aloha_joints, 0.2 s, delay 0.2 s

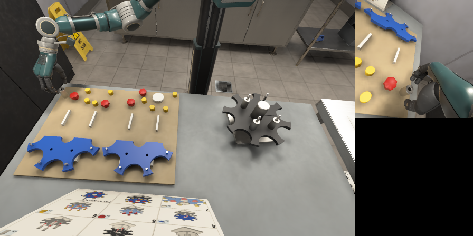R joints -26 42 71 68 62 -70 -41, 182 -736 71, 1 2 -100, 89 -46 0, 44, tips 14 17 125, 23 76 125, 6 76 125, -10 41 66, -22 40 59. Torso joints 821. Base. Camera 808 -357 611, -58 13 -81, 17 98 4
[-0.447, 0.724, 1.233, 1.189, 1.079, -1.218, -0.710, 0.46, 0.014, 0.017, 0.125, 0.023, 0.076, 0.125, 0.006, 0.076, 0.125, -0.010, 0.041, 0.066, -0.022, 0.040, 0.059, 0.821, 0.000, 0.000, 0.000]

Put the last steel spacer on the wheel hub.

[-0.420, 0.724, 1.203, 1.154, 1.073, -1.188, -0.728, 0.34, 0.015, 0.023, 0.125, 0.023, 0.070, 0.125, 0.006, 0.070, 0.125, -0.010, 0.041, 0.066, -0.021, 0.040, 0.058, 0.821, 0.000, 0.000, 0.000]
